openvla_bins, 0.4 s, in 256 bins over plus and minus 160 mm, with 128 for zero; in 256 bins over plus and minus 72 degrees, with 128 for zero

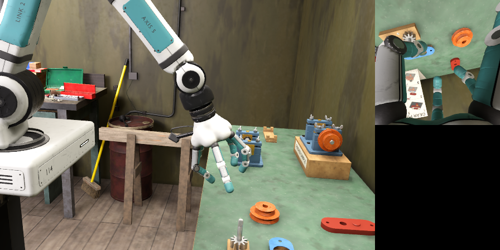R 95 113 875, 37 88 29, 88 -43 19, 66, tips 0 -41 146, 113 -37 129, 24 33 146, -24 33 146, -112 -36 129. Base. Camera 528, 4 -96 -28

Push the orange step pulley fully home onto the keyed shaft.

177 134 167 153 185 151 106 128 128 128 128 128 128 128 128 128 128 128 128 128 128 128 128 128 128
